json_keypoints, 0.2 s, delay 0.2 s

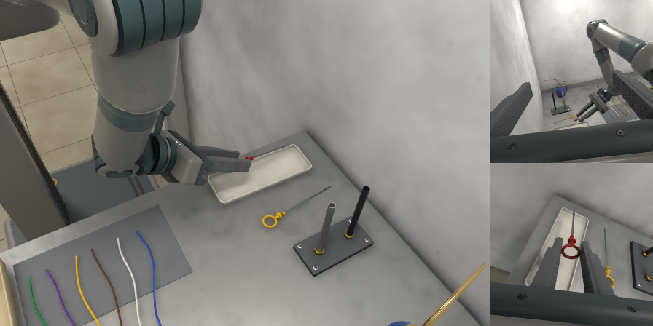R 325 -522 84, 83 0 -55, 14 -97 22, 28. L 428 -106 521, -22 -97 -9, -97 22 4, 128. Camera 60 -1010 727, 32 56 -76, 87 -48 1
{"right": {"points": [224.3, -521.8, 149.8, 321.1, -498.6, 78.5, 328.0, -545.4, 89.1]}, "left": {"points": [455.0, 10.1, 531.5, 356.2, -90.2, 524.3, 500.5, -122.6, 517.8]}}

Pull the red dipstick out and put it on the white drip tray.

{"right": {"points": [214.0, -512.9, 118.1, 320.6, -507.7, 62.5, 320.0, -527.6, 62.9]}, "left": {"points": [454.6, 10.1, 531.6, 355.8, -90.2, 524.6, 500.0, -122.7, 518.2]}}
